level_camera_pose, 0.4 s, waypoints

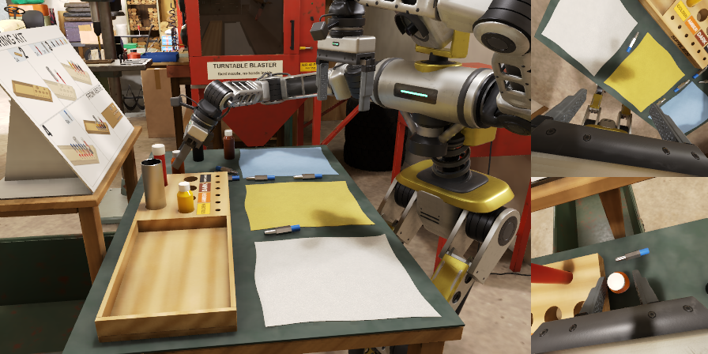R -240 388 1087, -57 82 -7, -12 0 99, 46. L 151 178 852, 0 100 0, -55 0 83, 110. Base. Camera 453, 0 37 93, 100 1 0
R440597522443582493488500599046 L538544463500600500445500583110 B500500500

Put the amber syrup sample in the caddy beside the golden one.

R439599522442581493488500599046
